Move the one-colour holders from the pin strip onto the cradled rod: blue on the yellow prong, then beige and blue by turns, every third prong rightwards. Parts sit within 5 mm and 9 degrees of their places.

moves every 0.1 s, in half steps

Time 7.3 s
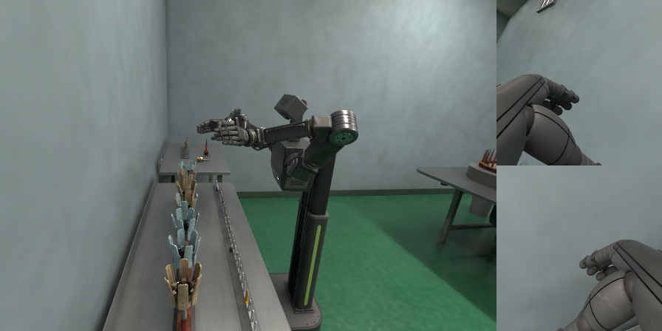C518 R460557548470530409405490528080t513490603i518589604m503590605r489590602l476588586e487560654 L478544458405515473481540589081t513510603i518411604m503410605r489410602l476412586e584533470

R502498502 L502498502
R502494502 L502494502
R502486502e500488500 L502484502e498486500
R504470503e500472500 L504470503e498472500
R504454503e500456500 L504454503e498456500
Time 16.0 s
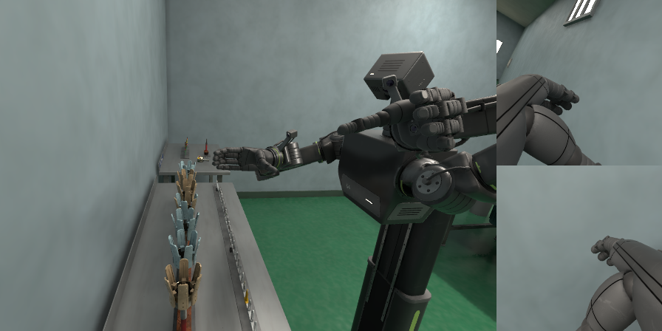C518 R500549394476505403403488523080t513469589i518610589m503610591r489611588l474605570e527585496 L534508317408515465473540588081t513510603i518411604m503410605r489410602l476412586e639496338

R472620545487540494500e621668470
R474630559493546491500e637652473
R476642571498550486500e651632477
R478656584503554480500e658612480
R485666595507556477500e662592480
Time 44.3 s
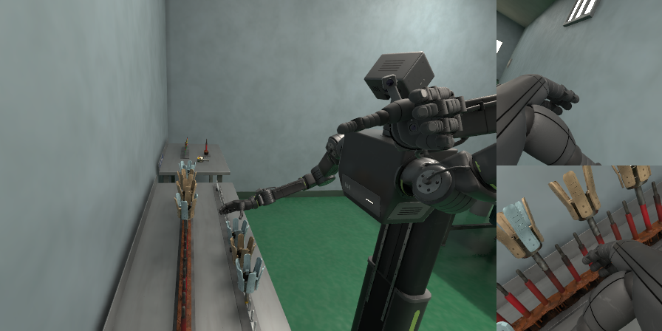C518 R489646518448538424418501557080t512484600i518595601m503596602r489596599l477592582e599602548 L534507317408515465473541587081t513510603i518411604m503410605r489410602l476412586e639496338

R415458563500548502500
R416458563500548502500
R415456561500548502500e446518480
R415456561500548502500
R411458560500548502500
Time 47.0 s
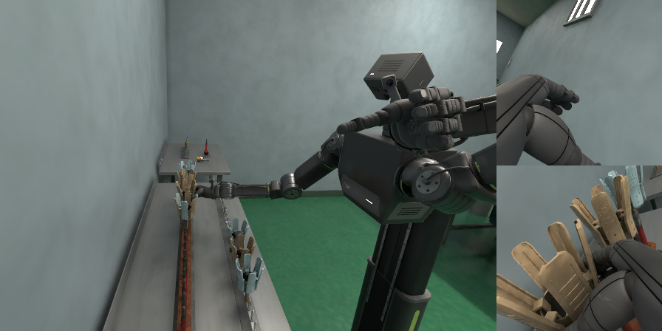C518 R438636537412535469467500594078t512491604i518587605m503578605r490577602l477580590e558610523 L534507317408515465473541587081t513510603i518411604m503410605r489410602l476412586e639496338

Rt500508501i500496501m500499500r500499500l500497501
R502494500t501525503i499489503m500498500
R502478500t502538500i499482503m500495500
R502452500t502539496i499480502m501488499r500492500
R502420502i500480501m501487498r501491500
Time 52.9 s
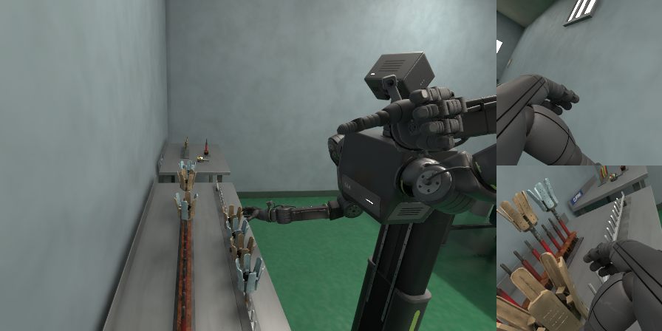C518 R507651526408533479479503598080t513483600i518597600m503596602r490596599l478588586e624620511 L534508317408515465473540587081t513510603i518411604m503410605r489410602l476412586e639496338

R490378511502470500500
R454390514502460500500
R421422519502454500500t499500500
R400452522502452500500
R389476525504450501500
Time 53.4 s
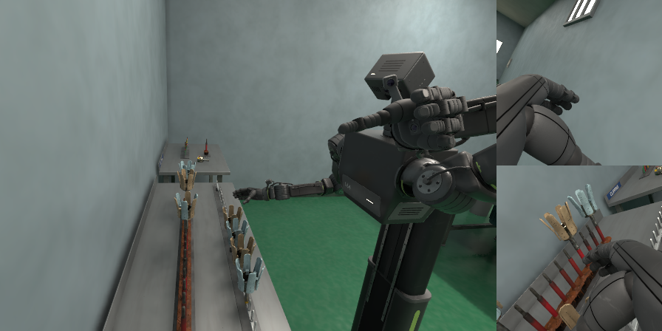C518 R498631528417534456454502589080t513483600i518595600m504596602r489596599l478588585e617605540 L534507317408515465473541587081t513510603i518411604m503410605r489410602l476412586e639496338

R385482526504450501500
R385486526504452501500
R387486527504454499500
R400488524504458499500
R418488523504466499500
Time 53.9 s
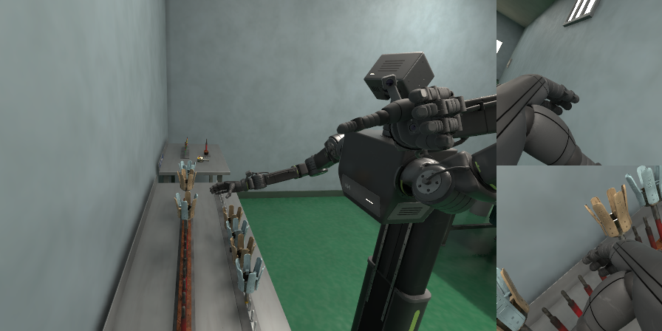C518 R474628532438535430425500567080t513483600i518595601m504596602r489596599l478588585e589592555 L534507317408515465473541587081t513510603i518411604m503410605r489410602l476412586e639496338

R451490517502478498500
R478494511
hold
hold
hold
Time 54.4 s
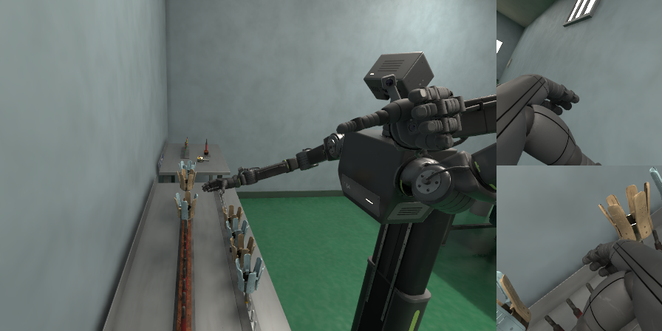C518 R468627534445536425419500559080t513483600i518595601m504596602r489596599l478589585e581587557 L534507317408515465473541587081t513510603i518411604m503410605r489410602l476412586e639496338

hold
Rl499502498
R502500498
R503500496
hold
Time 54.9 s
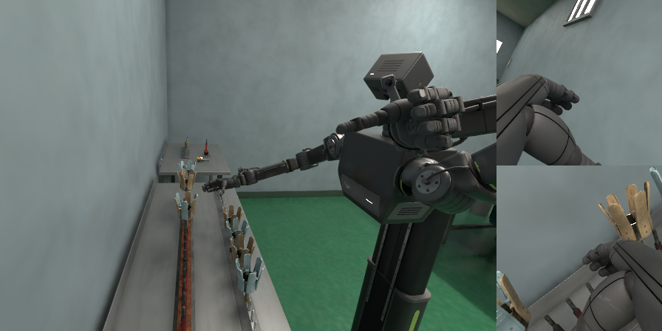C518 R468627534445536425419500559080t513483600i518595601m504596602r489596599l477589585e580587556 L534507317408515465473541587081t513510603i518411604m503410605r489410602l476412586e639496338

Rl499503498
hold
hold
B500498500
Rl500502498 B500492500
B500483500
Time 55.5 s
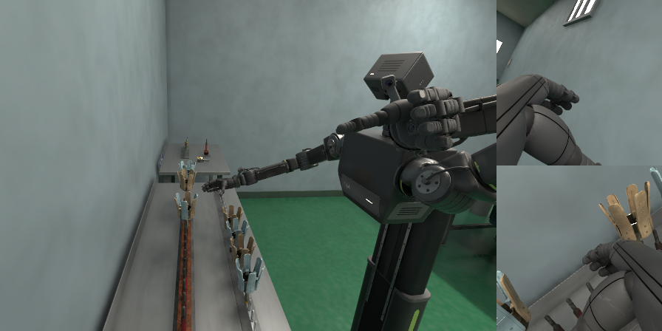C518 R467627534445537425419500559080t513483600i518595600m504596602r489596599l477590584e580587557 L534508317408515465473540588081t513510603i518411604m503410605r489410602l476412586e639496339

B500474500
Rl499503497 B500465500
B500457501
B500450501
Rl499502499 B499445501
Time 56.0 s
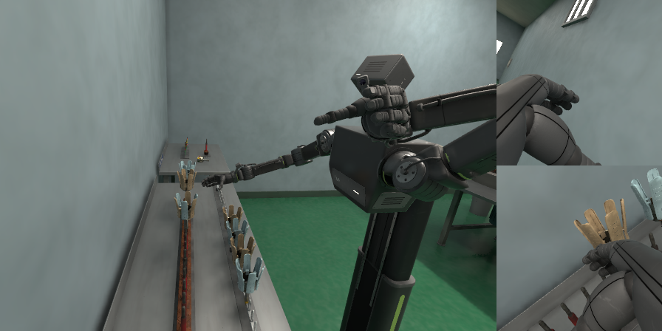C518 R464627552445536425419500559080t513483600i518595601m504596602r489596599l477591584e576587575 L530508336408515465473541587081t513510603i518411604m503410605r489410602l476412586e635496357

B499440500
Rl500502498 B500436500
Rl500502498 B500433501
B500432501
Rl499503498 B500433501
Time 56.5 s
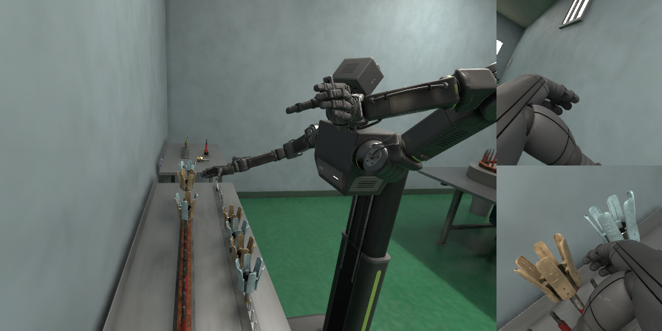C518 R457627584445536425419500559080t513483600i518595600m504596602r489596599l477591583e570587607 L524508368408515464473541587081t513510603i518411604m503410605r489410602l476412586e629496389

B500435500
B499437500
B499441500
B500447501
B500453501
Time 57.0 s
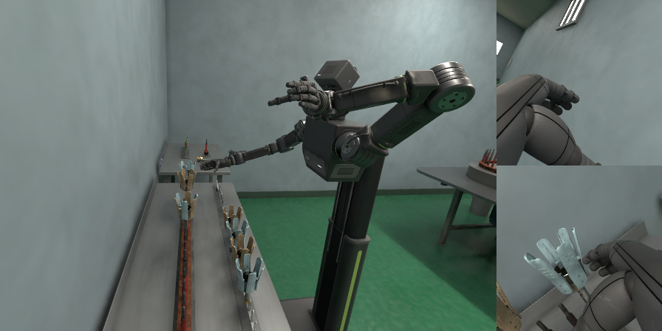C518 R451627615445536425419501559080t513483600i518595600m504596602r489596599l476594581e564587638 L518507399408515464473541587081t513510603i518411604m503410605r489410602l476412586e623496420

Rl500499500 B500460501
B500468500
B500477500
B500486500
hold
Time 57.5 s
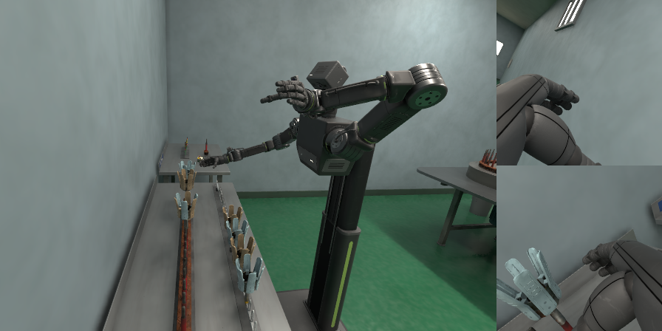C518 R447627630445536424419501559080t513483600i518595600m504596602r489596599l476593581e560587653 L515507414408515464473541587081t513510603i518411604m503410605r489410602l476412586e620496435

Rl500500501
hold
hold
hold
R479506493
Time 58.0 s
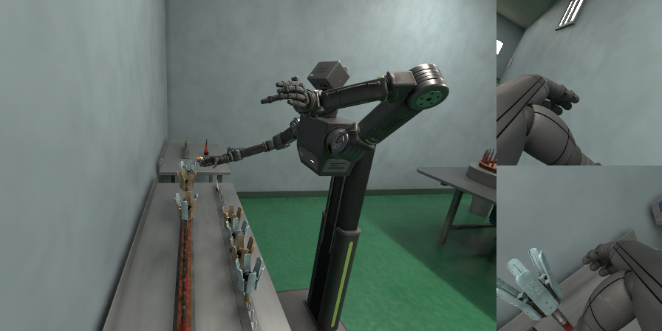C518 R448627629445536425419500559080t513483600i518595600m504596602r489596599l476593582e560587653 L515508413408515464473540587081t513510603i518411604m503410605r489410602l476412586e620496435

R452514481
R424522467
R407528457
R407530445
R416530438
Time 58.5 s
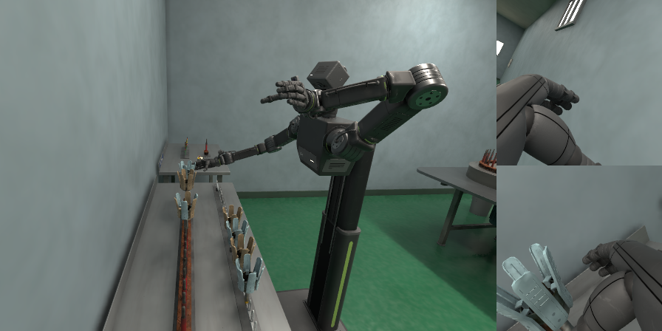C518 R433632623446536424419501558080t513483600i518595600m504596602r489596599l476593582e545592644 L515508413408515464473541587081t513510603i518411604m503410605r489410602l476412586e620496435

R436526441
R457520450
R476510466
hold
hold
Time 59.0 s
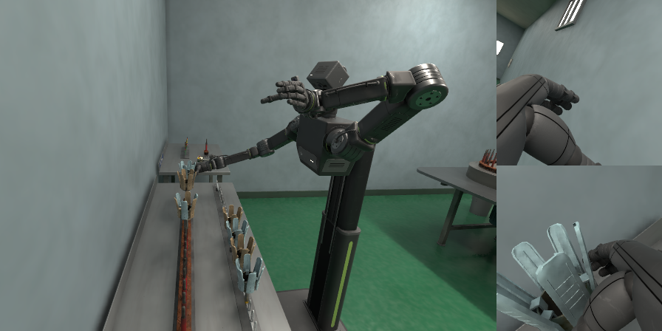C518 R423636613446536424419500559080t513483600i518595600m504596602r489596599l476593582e535595635 L515508413408515464473541587081t513510603i518411604m503410605r489410602l476412586e620496435

R502500500
hold
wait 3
R504498501
R504496501
hold
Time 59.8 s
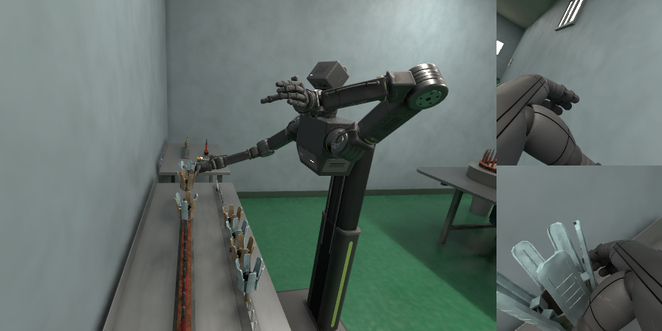C518 R423636613445536425419500559080t513483600i518595601m504596602r489596599l476593582e535595635 L515507413408515464473541587081t513510603i518411604m503410605r489410602l476412586e620496435

hold
hold
R501498496t500503502i500499501m500497502r500498501l500494504
R497498492500502502500t500508504i500493504m500492503r500492503l500490506
Rt500512504i500489505m500488503r500489503l501488507
Rt500512503i500488504m500488502r500490502l500493504
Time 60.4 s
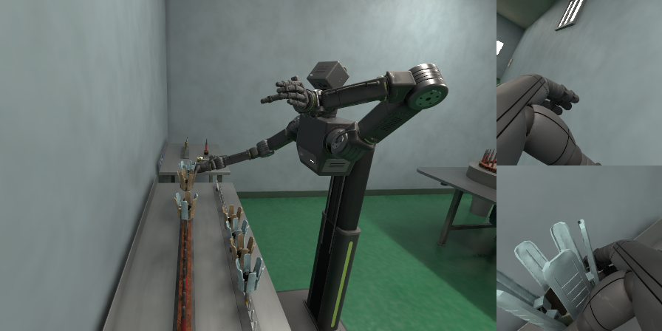C518 R422636612445536425420500559080t513492604i518587605m504586605r490587602l477582589e535596634 L515507413408515464473541587081t513510603i518411604m503410605r489410602l476412586e620496435

Rt500509501i500490501m500490500r500490501l500496502
Rt500504500i500490500m500495500l500497501
Rt500499500i500496500m500495500r500494500l500496502
Rt500505501i500500501m500499500r500494500
Rt501519501i500495501m500496500r500496500l500498501
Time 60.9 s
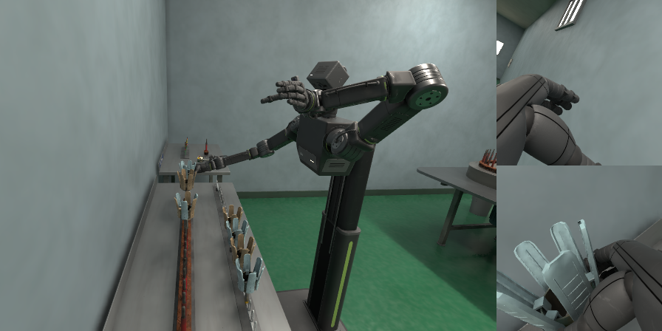C518 R422636612444536425420500559068t513497605i518579606m504578605r490577602l476577591e535596634 L515507413408515464473541587081t513510603i518411604m503410605r489410602l476412586e620496435

R502494498t501533499i499487501m500493500r500497500
R502476498t502541494i499480499m500489499r500495500
R502450500r500494500
R502416500i500480499m500488499r500493500l500499500
R506394497500498500500r501493500
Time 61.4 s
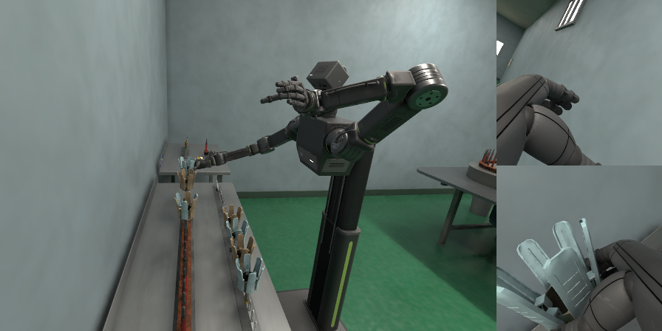C518 R422628612444536425420500560064t514501605i517578605m503578605r489577602l477575592e536592638 L515507413408515464473541587081t513510603i518411604m503410605r489410602l476412586e620496435

R529396482500496500500t501537494i500480500
R555418465498492500500t500537495
R580464445498488498500t500536495i500481500
R596502433498484500500t500535495m500489499e563514527
R603532426498484500500e567542511
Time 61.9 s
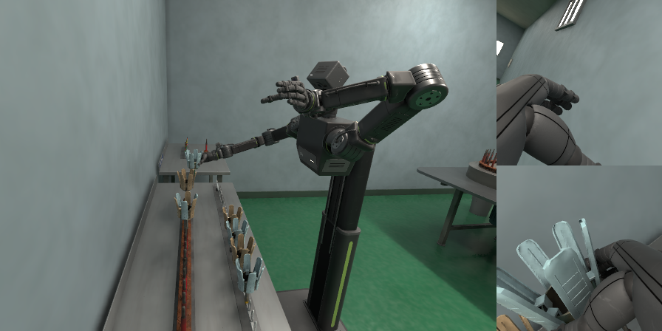C518 R435617603450536421416501554064t513501605i517578605m503578605r489577602l477575591e543581649 L515507413408515464473541587081t513510603i518411604m503410605r489410602l476412586e620496435

R605542426498484500500e570552504
R605546426498484500500i500482500
R607546426498484500500t500534496
R607546426498484500500
R605544428498484500500
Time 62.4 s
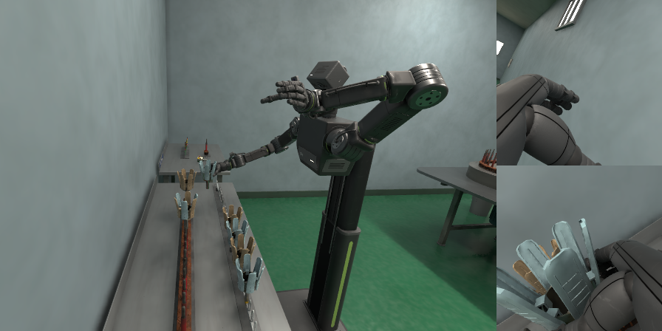C518 R458627587459535416411502545064t513501605i517578605m503578605r489577602l477575591e558592649 L515507413408515464473541587081t513510603i518411604m503410605r489410602l476412586e620496435

R605544426498484500500
R603544426498484500500
R602546423500484500500
R596548420500486500500
R585552413500488498500
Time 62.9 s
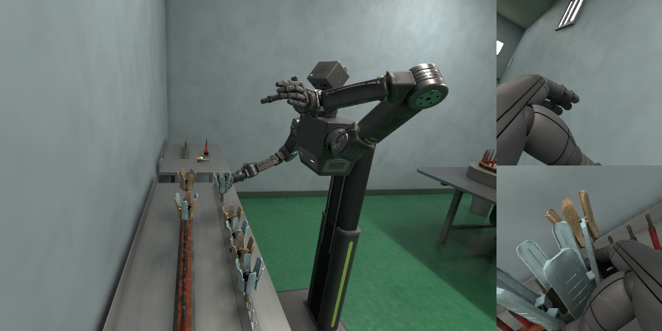C518 R479637570468535412406502535064t513501605i517578605m503578605r489578602l477575591e572602644 L515507413408515464473541587081t513510603i518411604m503410605r489410602l476412586e620496435

R569556409498490498500e535554448
R550552416t500533496e522550446
R532542430
R516524456i501482500
R507510479r500494500
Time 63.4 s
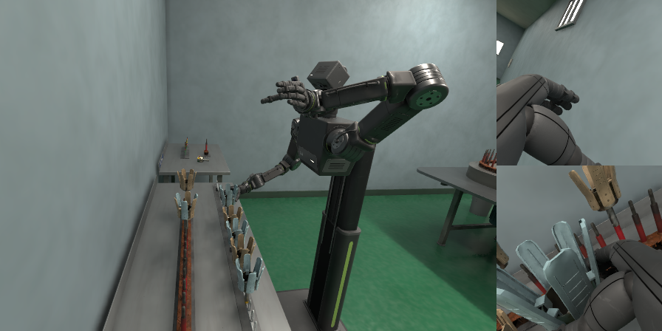C518 R488646555471535411405503532064t513501605i518578605m503578605r490578602l477575591e577612633 L515508413408515464473540587081t513510603i518411604m503410605r489410602l476412586e620496435

hold
Ri500483500
hold
hold
Rt500532496
Rt500532497
R502500502m501490500
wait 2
Rm500490499
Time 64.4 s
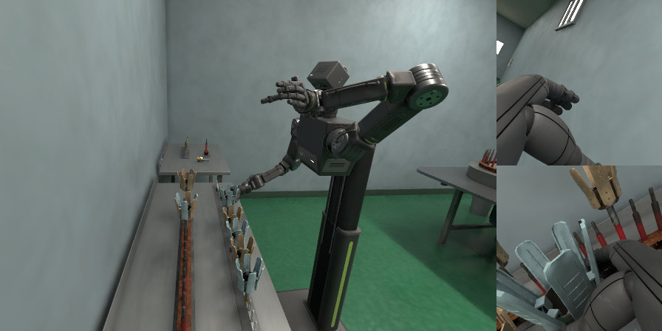C518 R488646555472535411405504532065t512501605i518578605m504578605r489578602l477575591e577612633 L515508413408515464473540587081t513510603i518411604m503410605r489410602l476412586e620496435

hold
Rt501533496
hold
Rt501533497
R502504500502500502500t501532497
R502512498503498505500i500484500
R502522498t502532497
R502530500
R502544502
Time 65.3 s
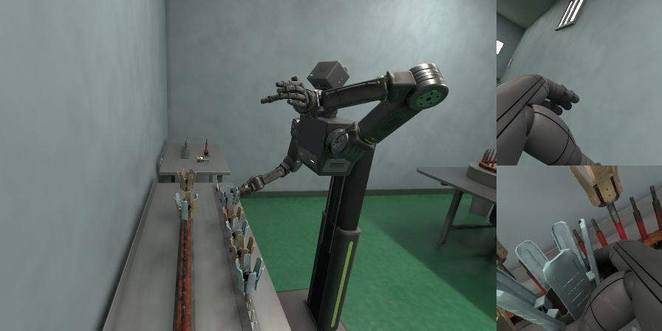C518 R488649555472536411405501531065t512501605i518578605m504578605r489577602l477575591e579614630 L515508413408515464473540587081t513510603i518411604m503410605r489410602l476412586e620496435

R502552500
R502552500
R502544500
R502528500
hold
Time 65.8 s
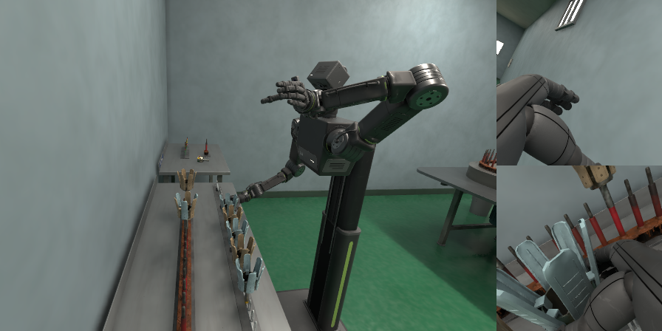C518 R488659555472536411405501531065t513500605i518578605m504578605r489577602l477575591e582619623 L515508413408515464473540587081t513510603i518411604m503410605r489410602l476412586e620496435

Rt501531497
R502500502r500494501
hold
hold
Rt501530498i500485501m500491500r500495500
R502502500t500514501i500493501m500496500r500498500
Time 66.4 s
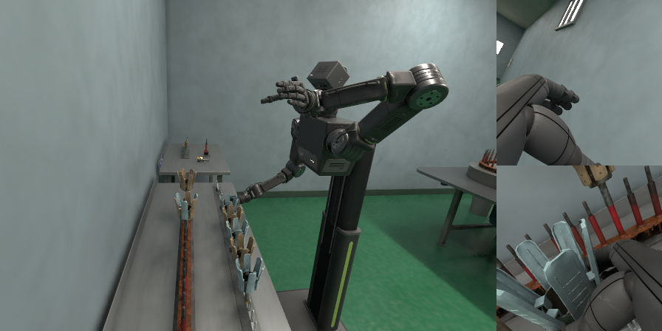C518 R488660555472536411405501531065t513500605i518578605m504578605r489577602l477575591e582619622 L515508413408515464473540587081t513510603i518411604m503410605r489410602l476412586e620496435

R502504500t500499500i500500499m500499500r500501500
Ri500501500m500501500l500501500
Rt500499500i500502500m500502500r500502500
Rt500499500i500502500m500502500r500502500l500502499
R503498505t500498500i500503500m500503500r500503500l500503499
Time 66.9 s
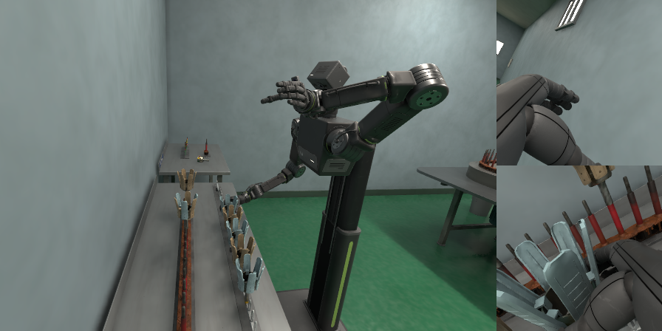C518 R488660555472536411405501531071t512497604i518581605m504580605r489580602l477577591e582619622 L516508413408515464473540587081t513510603i518411604m503410605r489410602l476412586e620496435

R506490517t501493499i500508499m500509500r500509500l500510496
R511480536t501488496i500512496m500514497r500514497l500514492
R519464563t500489496i500511496m500512497r500513496
R523450584500502500500m500507497
R501438591500512502500
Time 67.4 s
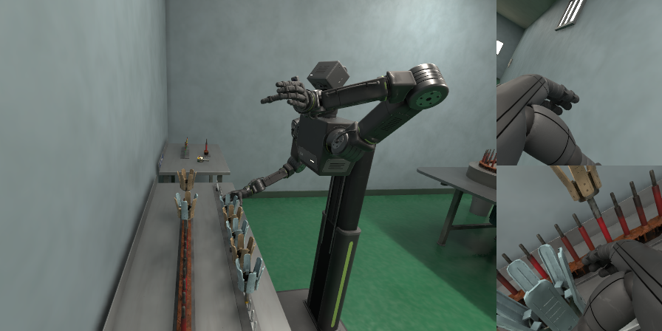C518 R491654565471536411405501532080t512484600i518595601m504595602r489596599l477589585e585614630 L515508413408515464473540587081t513510603i518411604m503410605r489410602l476412586e620496435

R472432587500524502500
R437432572500536502500e488482525
R415436559500544500500e466496511
R402438551500548500500
R398440548502548500500
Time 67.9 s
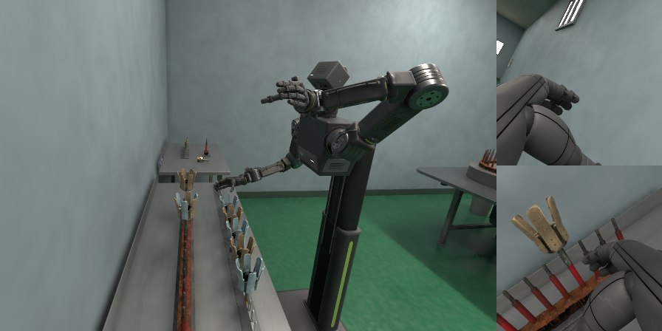C518 R475641580448536423417501556080t512484600i518595601m504595602r489596599l477589585e582610636 L515508413408515464473541587081t513510603i518411604m503410605r489410602l476412586e620496435

R399440546502548500500
R397440544502548500500
R391450529500544500500e417526458
R385464512500536500500e405526446
R387488482500522500500e400526432
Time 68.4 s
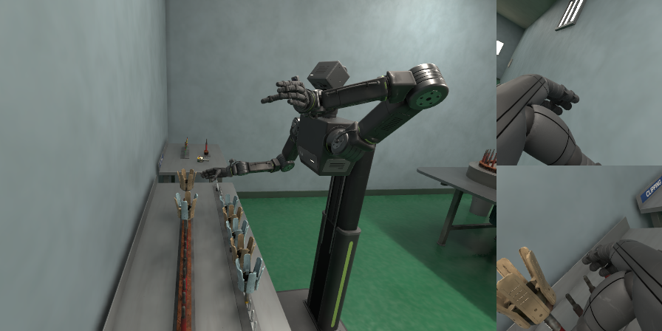C518 R451631588427537442438500578080t512484600i518595601m504595602r489596598l477589585e566614630 L516507413408515464473541587081t513510603i518411604m503410605r489410602l476412586e620496435

R393510459e404524422
R408524447e416520420
R425528447e430514424
R444524454e446508436
R459520464e459506450
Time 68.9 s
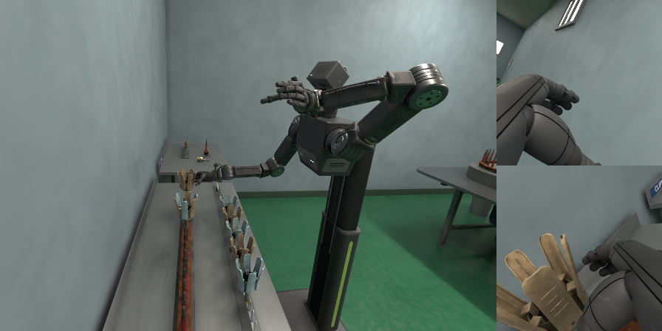C518 R434635578426537444440500580080t512484600i518595601m504595602r489596599l477589585e550618615 L515508413408515464473540587081t513510603i518411604m503410605r489410602l476412586e620496435

R475512476e474502468
hold
hold
hold
hold
R499498496t500506503i500494503m500495503r500495503l500495503
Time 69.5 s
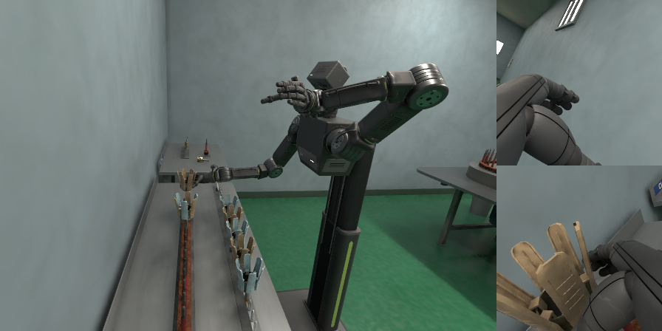C518 R431636576426537444440500580080t512484600i518595601m504595602r489596599l477589585e547618611 L515508413408515464473540587081t513510603i518411604m503410605r489410602l476412586e620496435

R495498491t500511504i500488504m500489503r500490504l500491505
Rt500512504i500487504m500488503r500489503l500490505
Rt500510502i500491502m500490501r500489501l500496502
Ri500493501m500489501r500488500l500496502
Ri500495500m500495500r500495500
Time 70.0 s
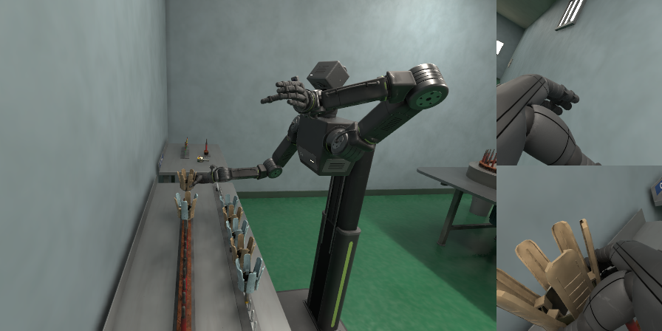C518 R430636575426537444440500580069t512497605i518580606m504578606r489578602l477578591e546618610 L515508413408515464473540587081t513510603i518411604m503410605r489410602l476412586e620496435

Rt500490498i500501500m500495500r500495500
Rt501506501i500501500m499500500r500497500
Rt501520502i500493501m500497500l500499500
R502494500t502536499i499484500m500493499r500496500
R502474500t501539496i499480500m500488499r501493500
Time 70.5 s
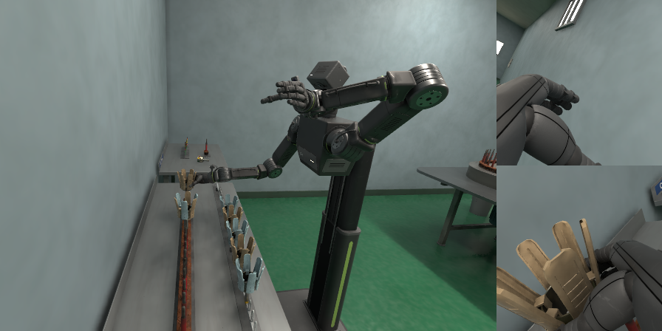C518 R430636575426537444440500580065t513500605i517578605m503578605r489577602l477576591e546618610 L515508413408515464473540587081t513510603i518411604m503410605r489410602l476412586e620496435

R502448502r501492500
R502412502t500537495i500479500m500486499r501491500l500500501
R510392503500498500500e481472546
R537404511500488500500i500480500e504466573
R570438518500476500500m501488499e535462600
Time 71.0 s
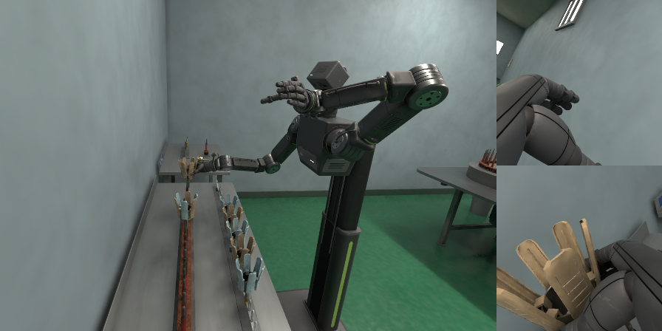C518 R433619575428538442438500578064t513500605i517577606m503577605r489576602l477574592e544614617 L515508413408515464473540587081t513510603i518411604m503410605r489410602l476412586e620496435

R601490526498464500500e569462613
R617528528498458500500t500538495e590460609
R623554531498456500500e597456598
R623562531498456500500e595452586
R621566529498456500500e591450571
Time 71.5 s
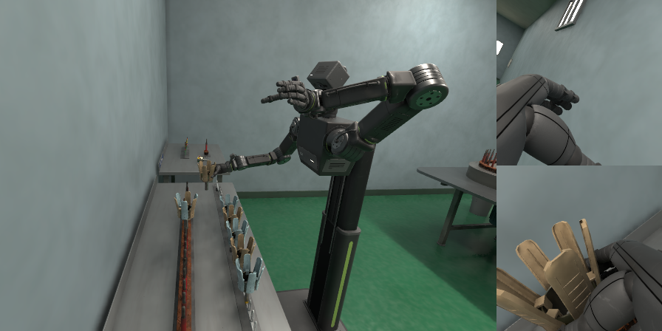C518 R458626581447537423418501557064t513500605i517577606m503577605r489576602l477574592e561606639 L516507413408515464473541587081t513510603i518411604m503410605r489410602l476412586e620496435

R621568529498458500500e585452558
R617572528498458500500
R609576527498462500500
R582578520498470500500
R551574513
